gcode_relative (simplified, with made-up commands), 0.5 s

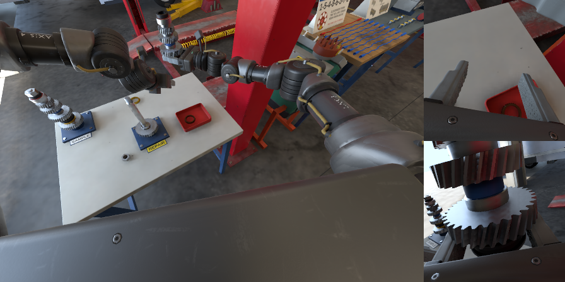R 759 54 281, 50 86 1, 86 -50 0, 63. L 663 98 216, 72 -18 -67, -25 -97 -1, 66. Base. Camera 120 -12 613, 49 -9 -87, -17 -98 0

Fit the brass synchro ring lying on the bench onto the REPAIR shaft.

T1 G91 G1 X0.0 Y0.0 Z0.0 A0.0 B0.0 C0.0 S52.9
T2 G91 G1 X57.1 Y101.1 Z5.9 A-0.8 B-3.1 C6.8 S66.1
